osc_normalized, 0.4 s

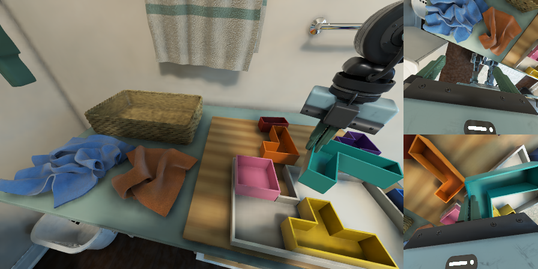R 483 -260 112, 0 0 -100, -65 -76 0, 2. L 414 264 286, 0 0 -100, 0 -100 0, 110. Base. Camera 257 0 328, 78 0 -63, 0 -100 0

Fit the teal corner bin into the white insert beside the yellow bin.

[-0.053, -0.173, -0.001, 0.008, 0.012, -0.449, 1.00, 0.000, 0.000, 0.000, 0.000, 0.000, 0.000, -1.00, 0.000, 0.000, 0.000]
